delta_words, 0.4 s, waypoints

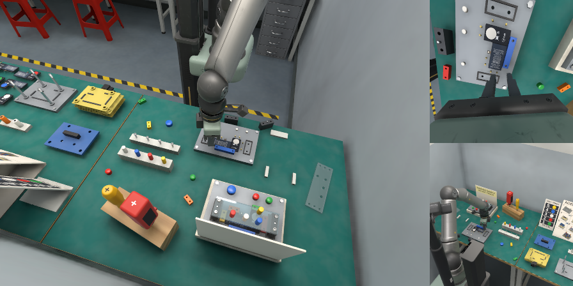R 9 563 395, 0 100 -1, 5 -1 -100, 24. Base. Camera 1440, 3 83 56, 100 -4 0

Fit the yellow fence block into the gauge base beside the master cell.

R left 98 down 5 away 39 ccw 36 B500500500
